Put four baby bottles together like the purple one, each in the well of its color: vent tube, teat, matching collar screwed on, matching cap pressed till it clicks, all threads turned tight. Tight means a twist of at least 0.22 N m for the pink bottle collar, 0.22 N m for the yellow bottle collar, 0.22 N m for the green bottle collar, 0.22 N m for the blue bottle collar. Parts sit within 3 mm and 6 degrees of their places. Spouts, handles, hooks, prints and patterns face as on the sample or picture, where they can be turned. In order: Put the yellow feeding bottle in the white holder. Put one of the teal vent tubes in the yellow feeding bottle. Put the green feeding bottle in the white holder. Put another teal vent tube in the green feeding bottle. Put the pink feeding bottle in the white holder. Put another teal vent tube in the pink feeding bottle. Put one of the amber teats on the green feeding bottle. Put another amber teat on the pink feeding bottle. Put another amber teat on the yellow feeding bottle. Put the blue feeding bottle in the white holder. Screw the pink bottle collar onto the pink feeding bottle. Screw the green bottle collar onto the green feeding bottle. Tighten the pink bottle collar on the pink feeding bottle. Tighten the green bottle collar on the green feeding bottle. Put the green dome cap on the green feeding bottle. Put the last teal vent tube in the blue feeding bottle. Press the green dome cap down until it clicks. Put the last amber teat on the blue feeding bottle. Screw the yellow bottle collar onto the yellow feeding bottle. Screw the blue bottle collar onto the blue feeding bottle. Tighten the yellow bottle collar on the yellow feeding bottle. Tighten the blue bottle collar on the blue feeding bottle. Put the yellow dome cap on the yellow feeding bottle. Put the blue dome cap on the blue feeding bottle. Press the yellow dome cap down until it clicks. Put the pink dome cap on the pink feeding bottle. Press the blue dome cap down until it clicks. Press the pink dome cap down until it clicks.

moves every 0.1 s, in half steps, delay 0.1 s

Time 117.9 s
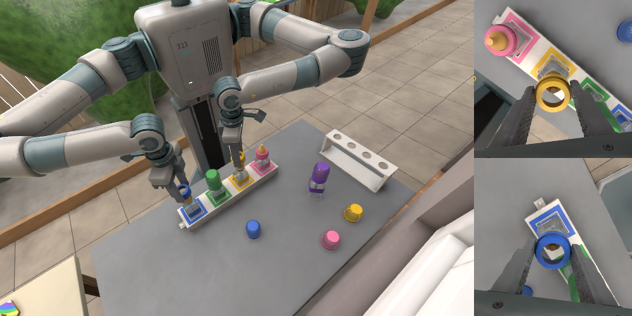C549 R440647341500600500507500600051e357572326 L485648373500600500488500401050e565573400

R501548502 L500548504e498528501
R499536503 L500536504
R500528504500506500500 L500528504498506501500
R502518504500544500500 L499520503500544500500
R501510502500586500500e504508500 L501510502500586500500
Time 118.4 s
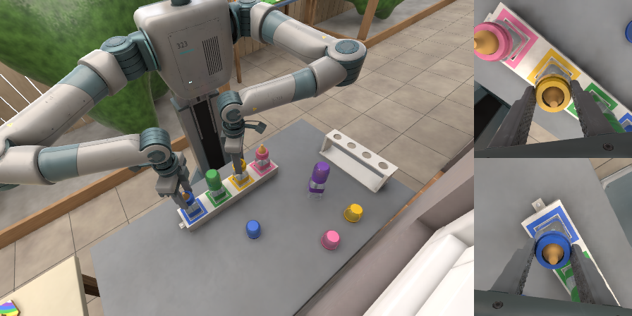C549 R440657341500600500508500600051e357577326 L485657373500600500488500401050e565579400

R499504503500620500500 L501504502500620500500
R499504503500638500500 L501504502500636500500
R501504502500644500500 L501504502500642500500
R499504503500646500500 L501504502500646500500e495480496
R499504503500648500500e498510501 L501504502500646500500
